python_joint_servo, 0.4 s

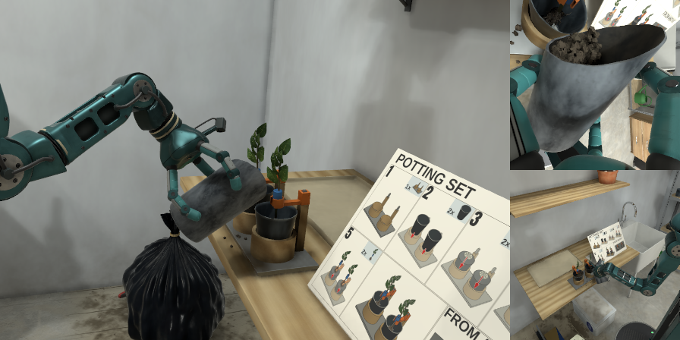R joints -6 4 112 -18 -76 129, 480 -99 1026, 16 -73 -67, -80 -49 34, 102, tips 0 -74 150, 46 27 153, -44 25 153. Torso joints 827. Base. Camera -69 -717 1367, 68 66 -32, 71 -70 7
arm.servo_j([-0.110, 0.061, 1.957, -0.322, -1.334, 2.251])
arm.gripper.move(0.102)
arm.move_thumb(0.000, -0.074, 0.150)
arm.move_index(0.046, 0.027, 0.153)
arm.move_middle(-0.044, 0.025, 0.153)
torso.move(0.827)
base.move(0.000, 0.000, 0.000)

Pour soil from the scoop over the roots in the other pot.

arm.servo_j([-0.110, 0.060, 1.963, -0.320, -1.339, 2.251])
arm.gripper.move(0.087)
arm.move_thumb(0.000, -0.047, 0.152)
arm.move_index(0.034, 0.019, 0.151)
arm.move_middle(-0.034, 0.019, 0.151)
